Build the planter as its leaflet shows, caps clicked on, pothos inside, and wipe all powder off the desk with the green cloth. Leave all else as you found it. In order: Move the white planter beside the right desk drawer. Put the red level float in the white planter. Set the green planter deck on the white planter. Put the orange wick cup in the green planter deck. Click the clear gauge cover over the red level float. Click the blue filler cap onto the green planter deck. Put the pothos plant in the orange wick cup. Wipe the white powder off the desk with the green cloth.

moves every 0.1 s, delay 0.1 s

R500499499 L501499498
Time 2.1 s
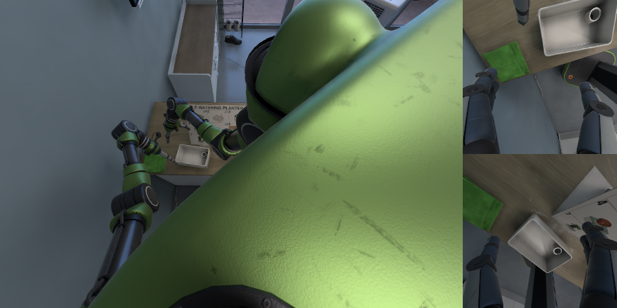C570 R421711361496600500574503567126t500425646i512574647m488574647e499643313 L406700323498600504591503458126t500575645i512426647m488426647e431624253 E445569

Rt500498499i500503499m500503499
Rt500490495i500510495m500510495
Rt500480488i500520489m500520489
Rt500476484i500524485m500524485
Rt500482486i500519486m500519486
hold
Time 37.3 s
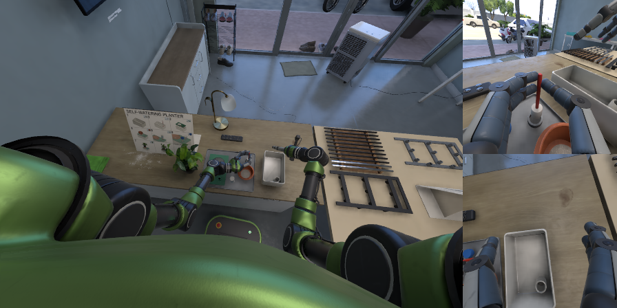C563 R584692358511582557598500481126t500422644i512577646m488576645e564653243 L530709358573513568568500427003t500510645i512490647m488489647e456653265 E511562

hold
Lt500497499m500504498
hold
hold
L503490497
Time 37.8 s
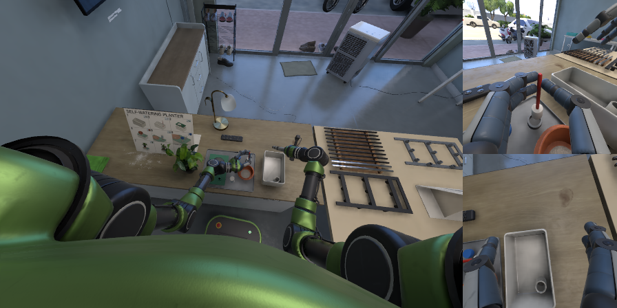C563 R584692358511582557598500481126t500422644i512577646m488576645e564653243 L530707358573512568568500427003t500510645i512490647m488490647e455653264 E511562

L509481493
L522473483500499501500
L535469472
L544466462500498500500
L547465457
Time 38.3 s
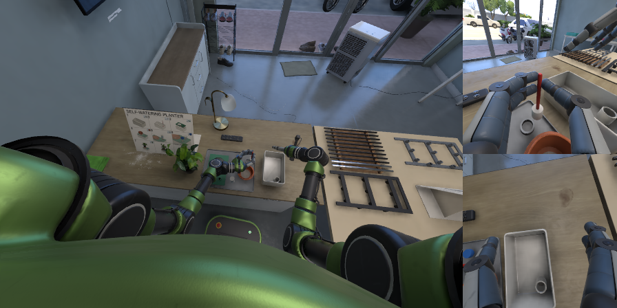C563 R585692358511582557598500481126t500422644i512577646m488576645e564653243 L536701354572513568569500427003t500510645i512490647m488490646e454654258 E511562

L550471456
L552479456
L555487456500500499500
L557493456500500500500
L554503457
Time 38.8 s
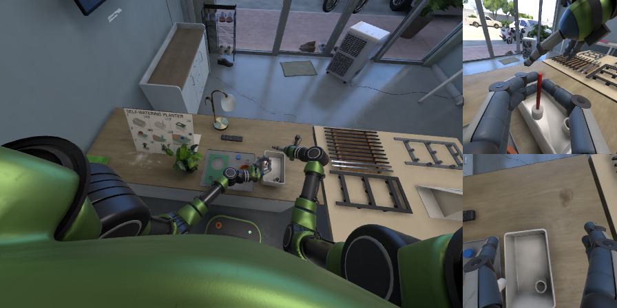C563 R584692358511582557598500481126t500422644i512577646m488576645e564653243 L554691340571513569570500429003t500510645i512490647m488490646e450654252 E511562

L548514460501500501500
L532525470
L518530482
L506528492
L501521497
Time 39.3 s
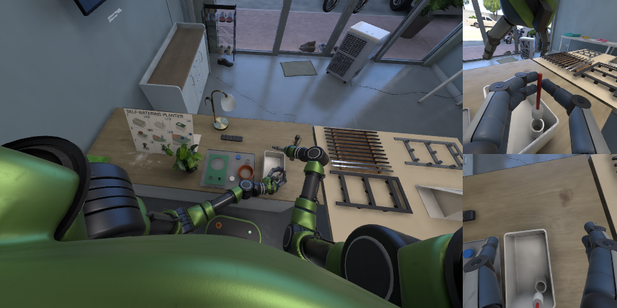C563 R584692358511582557598500481126t500422644i512577646m488576645e564653243 L573696325570513570571501429003t500510645i512490647m488490646e454654256 E511562

L499513499
hold
hold
Lt500497499i500504498m500503499
hold
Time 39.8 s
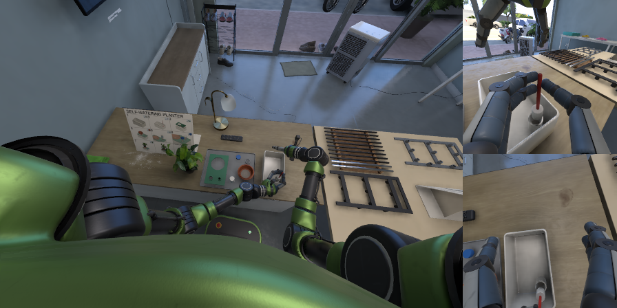C563 R584692358511582557598500481126t500422644i512577646m488576645e564653243 L573702324570513570570501429003t500510645i512490647m488490646e457654257 E511562

hold
L499505499501500500500
L499511499503500500500
L499518499
L499522500
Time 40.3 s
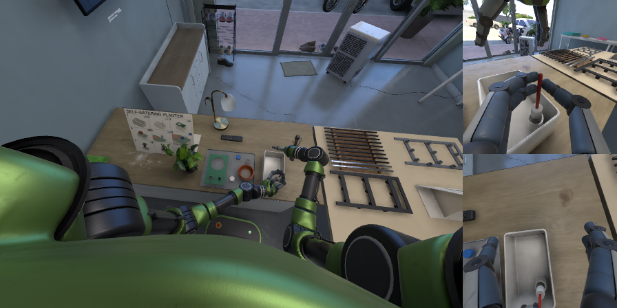C563 R584692358511582557598500481126t500422644i512577646m488576645e564653243 L573703324570513570570502429003t500510645i512490646m488490646e458654258 E511562

L500523500
L500523500
L499519499
L499514499
L499509499
